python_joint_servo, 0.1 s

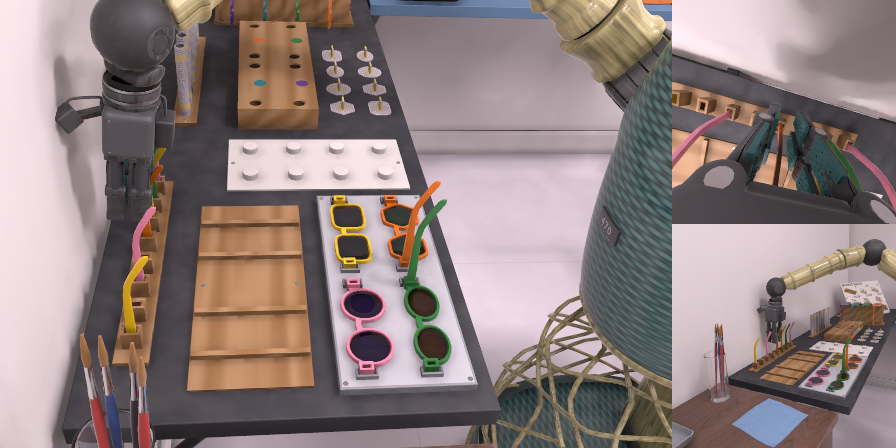R joints 128 14 50 82 -54 -67 50, 852 1 83, 13 0 -99, 0 -100 0, 20. Torso joints 422. Camera 694 738 640, -11 -77 -63, -99 9 6
arm.servo_j([2.229, 0.248, 0.869, 1.438, -0.940, -1.165, 0.866])
arm.gripper.move(0.020)
torso.move(0.422)

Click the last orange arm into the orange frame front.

arm.servo_j([2.229, 0.247, 0.869, 1.438, -0.939, -1.165, 0.867])
arm.gripper.move(0.000)
